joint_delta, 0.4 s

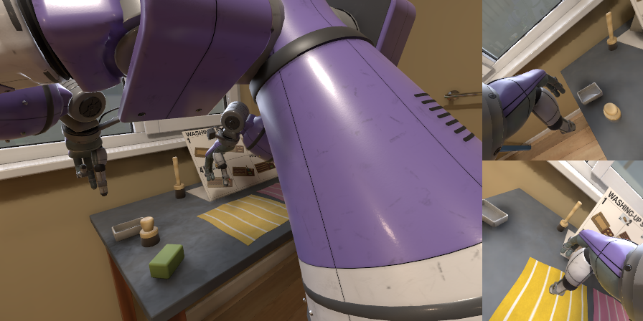R joints 45 22 -33 131 6 -104 42, 440 -98 118, 0 0 -100, 100 -3 0, 74, tips 15 2 124, 24 91 125, 7 91 125, -10 40 66. L joints 91 71 -72 134 46 -74 66, 451 223 181, 0 0 -100, -100 1 0, 68, tips 15 -5 124, 24 -88 125, 6 -88 125, -10 -41 66. Torso joints 420. Base. Camera -179 290 329, 77 -61 -21, -63 -77 -8

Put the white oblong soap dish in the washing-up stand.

R500500500500500500500499t500500500m500500500r500500500 L485441488447466504500507t500503500i500496500m500496500r500500499 B500500500
